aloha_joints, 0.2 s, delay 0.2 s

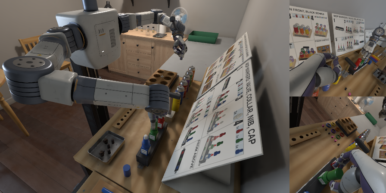R joints 92 52 -105 87 128 -69 -85, 520 -237 147, 2 -3 -100, -31 95 -3, 36, tips 15 21 124, 24 72 125, 6 72 125, -10 40 66, -21 39 60. L joints 92 76 -96 121 122 -33 23, 456 153 285, -26 -72 -64, -94 34 0, 0, tips 33 -78 95, 28 -110 121, 5 -40 64, -9 -38 59, -22 -37 55. Torso joints 779. Base. Camera 684 -635 601, -37 71 -60, 89 46 -1
[1.607, 1.327, -1.679, 2.111, 2.122, -0.578, 0.409, 0.00, 0.033, -0.078, 0.095, 0.028, -0.110, 0.121, 0.005, -0.040, 0.064, -0.009, -0.038, 0.059, -0.022, -0.037, 0.055, 1.602, 0.913, -1.836, 1.512, 2.233, -1.210, -1.491, 0.38, 0.015, 0.021, 0.124, 0.024, 0.072, 0.125, 0.006, 0.072, 0.125, -0.010, 0.040, 0.066, -0.021, 0.039, 0.060, 0.779, 0.000, 0.000, 0.000]

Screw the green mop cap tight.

[1.604, 1.327, -1.681, 2.112, 2.122, -0.574, 0.406, 0.00, 0.033, -0.078, 0.095, 0.028, -0.111, 0.121, 0.005, -0.041, 0.064, -0.010, -0.038, 0.058, -0.022, -0.037, 0.054, 1.582, 0.657, -1.825, 1.289, 2.130, -1.714, -2.245, 0.35, 0.016, 0.023, 0.124, 0.024, 0.070, 0.125, 0.006, 0.070, 0.125, -0.010, 0.040, 0.065, -0.021, 0.039, 0.060, 0.780, 0.000, 0.000, 0.000]
